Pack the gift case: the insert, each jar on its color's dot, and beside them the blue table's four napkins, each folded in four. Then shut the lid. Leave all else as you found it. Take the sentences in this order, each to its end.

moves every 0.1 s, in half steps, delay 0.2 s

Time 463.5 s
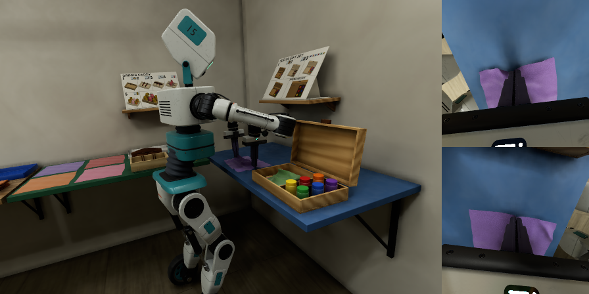C514 R541604556496600507408499461002e563538479 L519604607505599488592500539002e465503658

R499450498500500500500 L497450499
R496450497 L499450498504500503500
R495452496 L498452497504500503500
R495452496499500498500 L495452496504500503500e499466489
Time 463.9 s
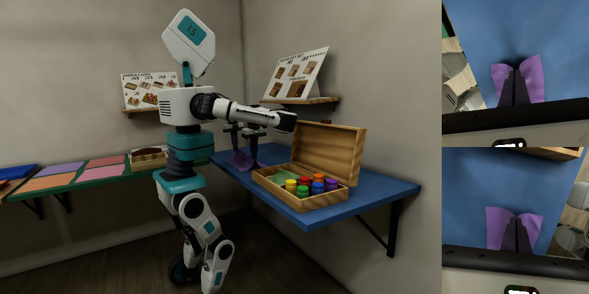C514 R541593556496600507408499461002e564534479 L518594607504599489592500539002e462498658

R495454496 L493454495504500503500e497468490
R488460491 L491460492504500503500
R482468485 L485468486504500503500
R476478477497500499500 L477478479503500501500
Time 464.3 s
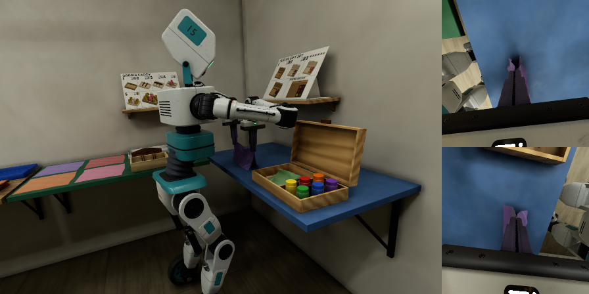C514 R540583555497600507408500461002e565529480 L518583606503600492592501539002e461491657

R471486473 L471488473
R466494469 L467492470
R465496467498500501500 L467494466501500502500
R467498470 L471496468
